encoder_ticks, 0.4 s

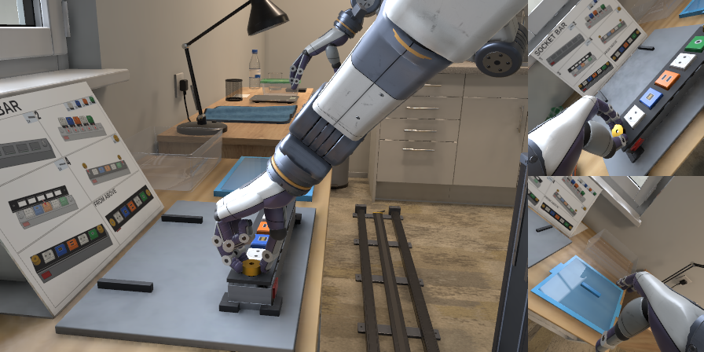R joints -35 23 39 135 46 -75 -8, 309 -410 236, 0 0 -100, 100 0 0, 96, tips 15 -12 123, 21 106 124, 4 106 125, -13 107 122, -28 104 102. L joints 34 64 -92 116 -5 -43 80, 370 236 72, 0 0 -100, -96 29 0, 16, tips 20 -31 124, 23 -62 125, 6 -62 125, -10 -43 56, -22 -41 51. Torso joints 848. Base. Camera 275 823 368, 13 -95 -28, -99 -14 0
1651,2310,2495,3588,2572,1195,1959,96,15,-12,123,21,106,124,4,106,125,-13,107,122,-28,104,102,2433,2772,1005,3367,1989,1564,2962,16,20,-31,124,23,-62,125,6,-62,125,-10,-43,56,-22,-41,51,848,0,0,2048

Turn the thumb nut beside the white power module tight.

1651,2310,2495,3588,2572,1195,1959,96,15,-12,123,21,106,124,4,106,125,-13,107,122,-28,104,102,2427,2767,1010,3371,1982,1538,2988,1,16,-44,119,22,-55,123,6,-56,122,-10,-44,55,-21,-41,51,848,0,0,2048
